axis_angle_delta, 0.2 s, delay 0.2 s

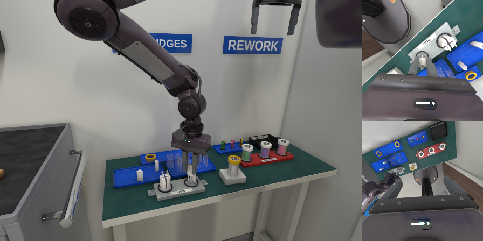R 443 30 496, 0 0 -100, 0 -100 0, 110. L 323 291 78, 0 0 -100, 52 85 0, 20. Base. Camera -216 367 439, 94 -8 -34, -8 -100 2

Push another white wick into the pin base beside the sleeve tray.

right position: 0.0 0.0 0.0
left position: 0.0 0.0 -1.0; gripper: 1.8
base: 0.0 0.0 0.0
